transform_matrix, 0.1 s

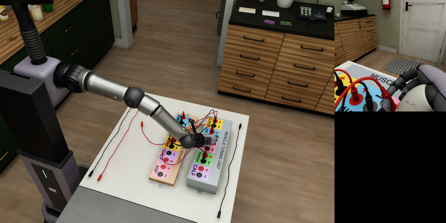R 205 -761 120, 74 13 -65, 18 -98 0, 1, tips 14 28 91, 15 47 92, 6 38 53, -8 37 47. Base. Camera -745 -886 1185, 68 25 -69, 35 -94 1
matrix: 0.643 0.180 0.745 0.205 0.121 -0.984 0.134 -0.761 0.757 0.004 -0.654 0.120; gripper: 0.001; thumb: 0.014 0.028 0.091; index: 0.015 0.047 0.092; middle: 0.006 0.038 0.053; ring: -0.008 0.037 0.047
base: 0.000 0.000 0.000

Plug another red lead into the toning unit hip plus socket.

matrix: 0.600 0.180 0.780 0.217 0.119 -0.984 0.136 -0.759 0.791 0.011 -0.611 0.109; gripper: 0.000; thumb: 0.016 0.040 0.086; index: 0.019 0.034 0.083
